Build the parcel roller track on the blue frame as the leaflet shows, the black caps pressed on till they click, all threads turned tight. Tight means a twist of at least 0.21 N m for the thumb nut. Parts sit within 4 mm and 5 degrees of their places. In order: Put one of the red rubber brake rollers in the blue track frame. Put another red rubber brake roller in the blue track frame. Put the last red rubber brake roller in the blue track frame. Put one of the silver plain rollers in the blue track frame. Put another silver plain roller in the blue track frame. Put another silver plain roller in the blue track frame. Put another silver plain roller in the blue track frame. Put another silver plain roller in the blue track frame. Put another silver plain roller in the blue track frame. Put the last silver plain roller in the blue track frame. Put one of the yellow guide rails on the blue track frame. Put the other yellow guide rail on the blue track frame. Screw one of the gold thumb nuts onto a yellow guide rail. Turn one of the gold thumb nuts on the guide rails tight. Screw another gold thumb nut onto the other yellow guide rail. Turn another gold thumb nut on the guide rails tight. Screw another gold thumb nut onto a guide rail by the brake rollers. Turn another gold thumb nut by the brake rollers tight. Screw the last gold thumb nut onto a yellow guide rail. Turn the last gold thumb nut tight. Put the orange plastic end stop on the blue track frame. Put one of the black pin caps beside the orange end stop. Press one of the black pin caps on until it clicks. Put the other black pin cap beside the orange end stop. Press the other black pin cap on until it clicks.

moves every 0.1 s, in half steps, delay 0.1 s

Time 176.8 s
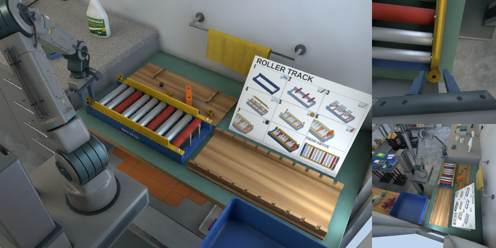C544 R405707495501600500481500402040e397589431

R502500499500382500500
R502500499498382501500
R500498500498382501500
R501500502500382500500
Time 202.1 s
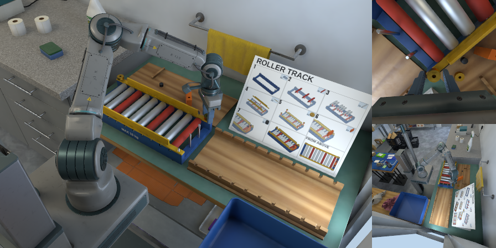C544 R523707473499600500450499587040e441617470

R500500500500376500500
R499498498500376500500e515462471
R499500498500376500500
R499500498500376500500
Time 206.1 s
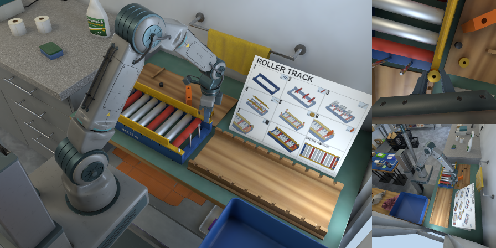C544 R523707473499600500536500593027e473591429

R502500499500624500500e472504532
R502500499500624500500
R502500499500624500500
R502500499500624500500
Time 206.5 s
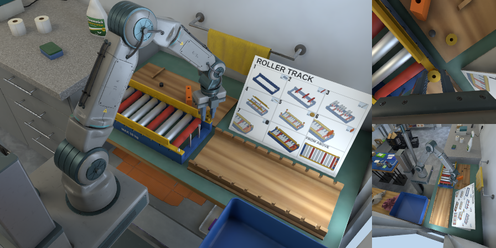C544 R523707473500600501598500519027e467592436

R500500497498624501500
R500500497498624501500
R500500497500624500500
R500500497500624500500e473512536
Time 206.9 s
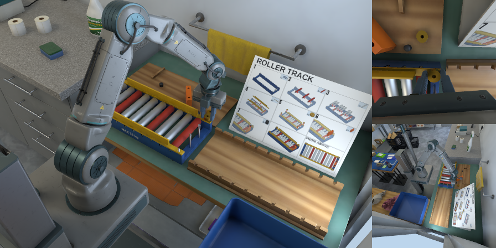C544 R523707473500600501576500435027e461594442

R500500497498624501500
R500500497500622500500
R499500496500622500500
R499500498500624500500
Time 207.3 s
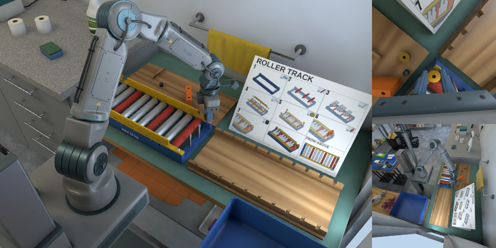C544 R523707473500600501498501400027e456597449

R499500498500624500500e471526541
R499500498500624500500
R499500498500624500500
R499500498500624500500
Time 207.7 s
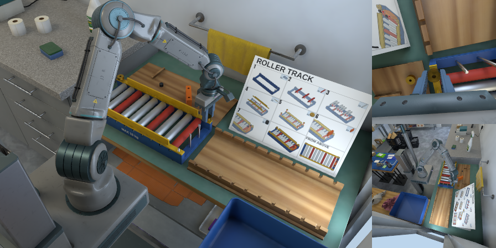C544 R523707473500600500421500439027e450602457

R499500498500624500500e474536538
R499500498500624500500
R500500500500624500500
R500500500500624500500
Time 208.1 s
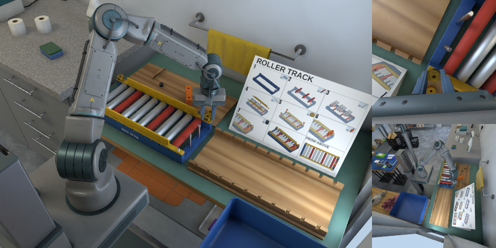C544 R523707473500600500403500524027e444610464

R500500500500624500500e480542536
R500500500500624500500
R500500500500618500500
R500500500500590500500
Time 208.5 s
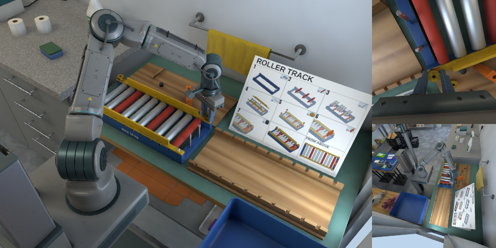C544 R523707473500600500457500590027e441618470

R502500499500556500513
R502500499500526500500
hold
hold
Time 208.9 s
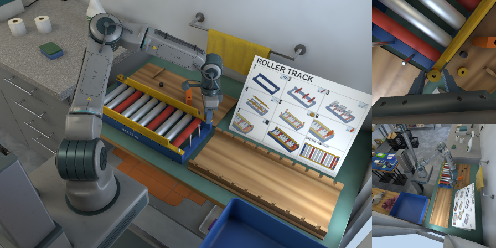C544 R523707473500600500491499600040e440620472

hold
hold
R500500500500454500500e502490493
R500500500500406500500
R500500500500384500500
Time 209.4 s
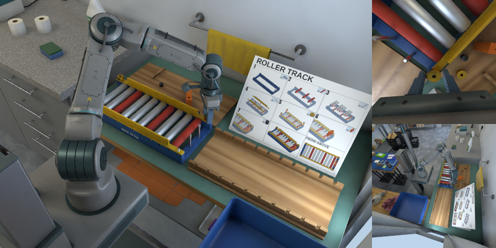C544 R523707473500600500461500592040e441617470

R500500500500384500500
R500500500500384500500e515466473
R499498498500382500500
R499500498500382500500
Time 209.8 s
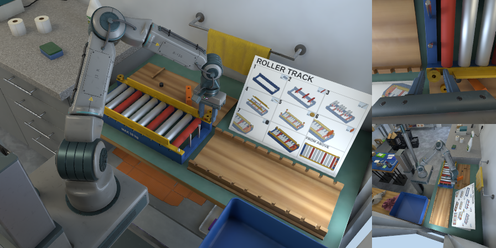C544 R523707473500600500409500542040e444611466

R500498500500384500500
R502500499500384500500e523470467
R502500499500384500500
R500500500500382500500
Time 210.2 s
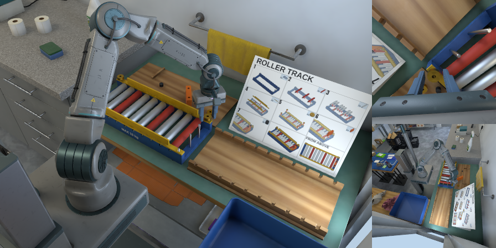C544 R523707473500600500408500460040e448604459

R500498500500382500500
R500498500500384500500
R502500499500384500500e525482470
R500500500500384500500
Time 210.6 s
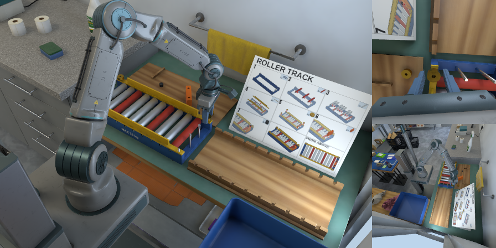C544 R523707473501600501479501402040e455597450

R500500500500384500500
R500498500500384500500
R502500499498384501500
R500500500498382501500
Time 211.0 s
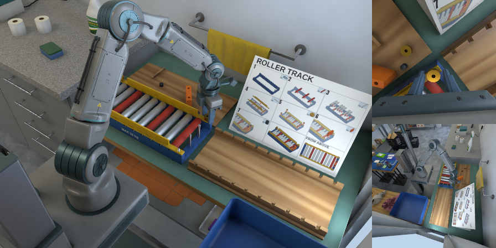C544 R523707473500600500559500419040e461594443

R500500500500382500500
R500498500502384499500e520492474
R500500500500384500500
R498500501500384500500
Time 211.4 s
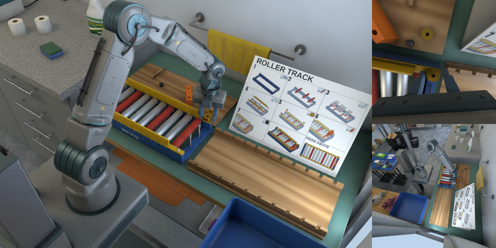C544 R523707473500600500600500491040e466592437

R500500500500384500500
R500500500500384500500
R500500500500382500500
R500500500500382500500
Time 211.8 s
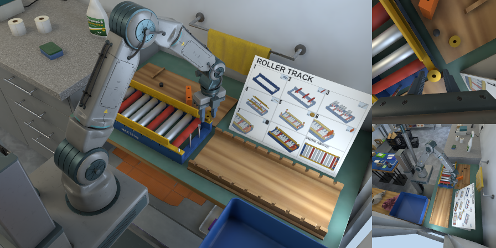C544 R523707473500600500573500568040e471592431

R500500500500384500500e520500480
R500500500500384500500
R500500500500384500500
R500500500500384500500
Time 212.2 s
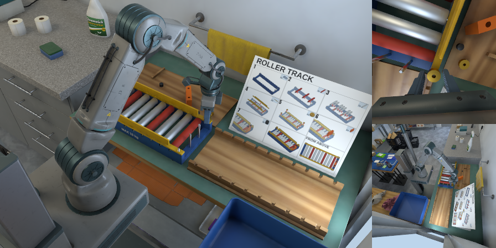C544 R523707473500600499497500600040e475592427

R500500500500388500500
R498500501500414500500
R499500498500446500460e517502479
R500500500501474502500
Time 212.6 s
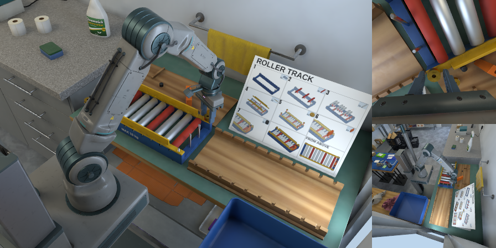C544 R523707473500600499439501579029e480592422

R500500500
R500500500500500500500
hold
hold
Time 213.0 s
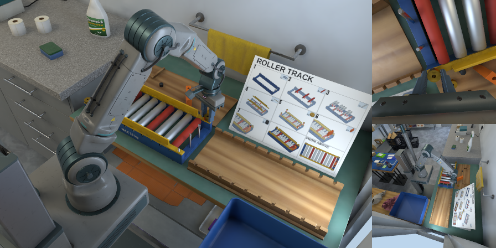C544 R523707473500600499436500577029e480592421

R500500500500550500500
R500500500500600500500
R500500500500624500500
R500500500500624500500
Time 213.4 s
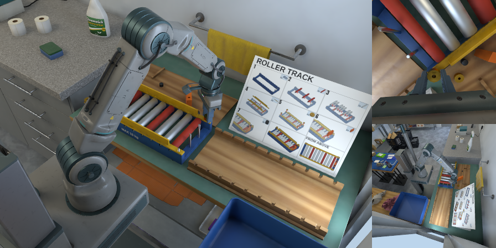C544 R523707473499600500488500599029e477592424

R500500500500624500500
R500500500500624500500
R502500499500624500500
R502500499500624500500
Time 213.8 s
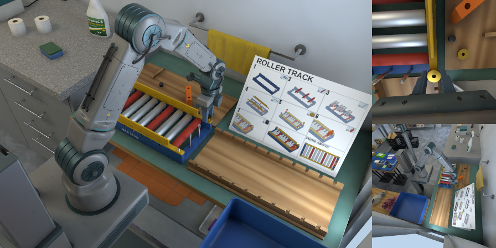C544 R523707473499600500561500579029e474591428

R502500499500626500500e473502534
R502500499500626500500
R502500499500624500500
R502500499498624501500
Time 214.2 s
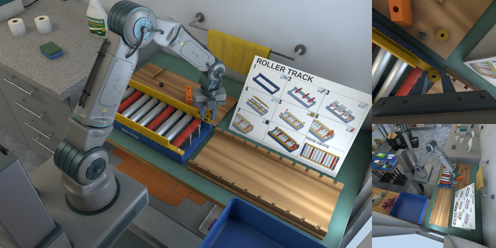C544 R523707473500600501599500490029e467592436

R502500499498624501500
R502500499500624500500
R500500497500624500500
R500500497500624500500e470514536
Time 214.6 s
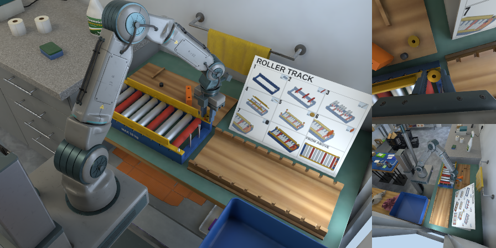C544 R523707473500600501554501416029e462594442

R500500497500624500500
R499500498500626500500
R499500498500626500500
R499500498500624500500
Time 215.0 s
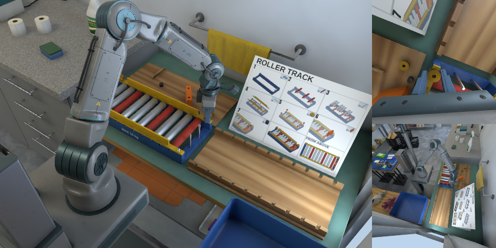C544 R523707473500600501468501405029e456597449

R499500498500624500500
R499500498498624501500
R499500498498624501500e470532543
R499500498500624500500
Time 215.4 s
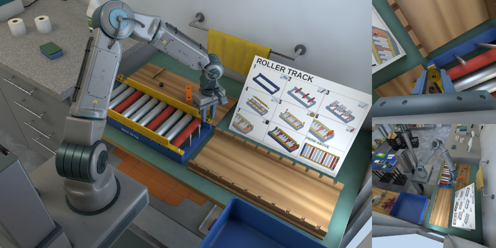C544 R523707473500600500406500466029e450602456

R499500498500624500500
R500500500500624500500
R500500500498624501500
R500500500498624501500e477544538
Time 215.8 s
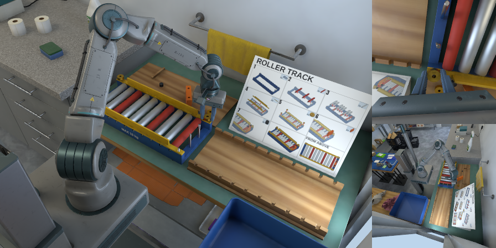C544 R523707473500600501409500542029e446607462

R500500500500624500500
R500500500499620498500
R500500500500590500500
R500500500500556500511
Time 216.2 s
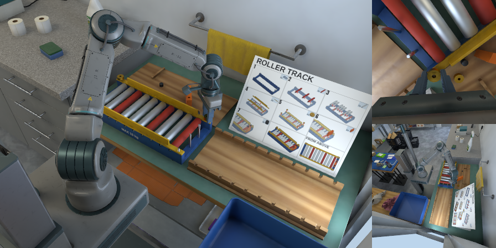C544 R523707473500600501478499598029e441617470

R500500500500526500500
hold
hold
R500502500500500500500
hold
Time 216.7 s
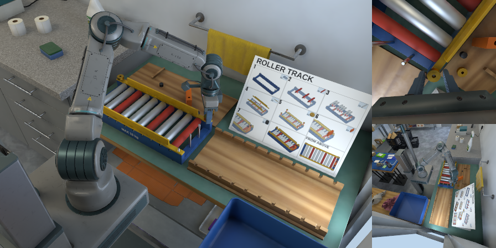C544 R523707473500600501490499599040e441618470

hold
hold
R500500500500452500500
R499500498500402500500e510472480
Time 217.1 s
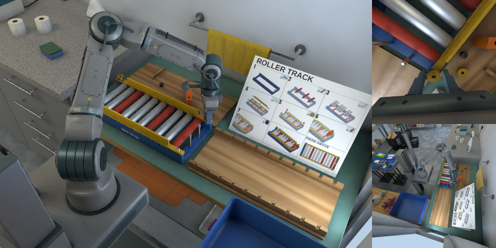C544 R523708473500600501478499598040e441617470

R500498497500380500500
R502498499500378500500
R500498500500378500500
R500500500500378500500
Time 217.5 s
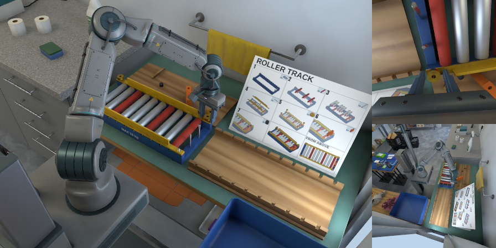C544 R523707473500600500411500546040e445609463

R499500498500378500500e519468470
R500500500500378500500
R502500499500378500500
R502498499500378500500
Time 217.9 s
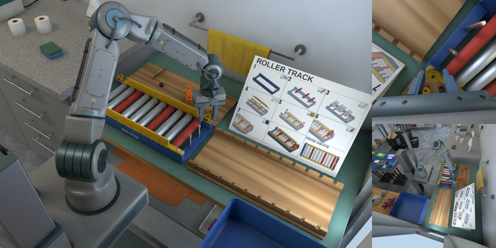C544 R523708473500600500408500461040e450602457

R500498500500380500500
R500500500500380500500
R500500500500378500500
R502500499500378500500e525484468
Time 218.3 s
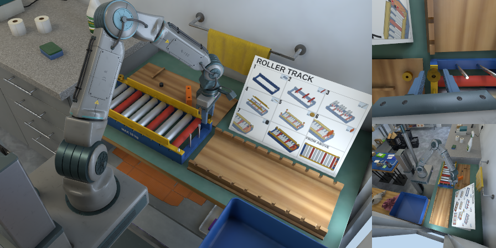C544 R523708473501600500471500404040e456597449

R500498500500378500500
R500500500500378500500
R500498500500380500500
R500500500500380500500
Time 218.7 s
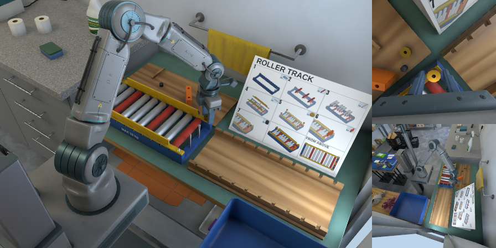C544 R523708473500600501555500417040e462594442

R500500500500378500500
R500500500500378500500e523496474
R500500500500378500500
R498500501500378500500
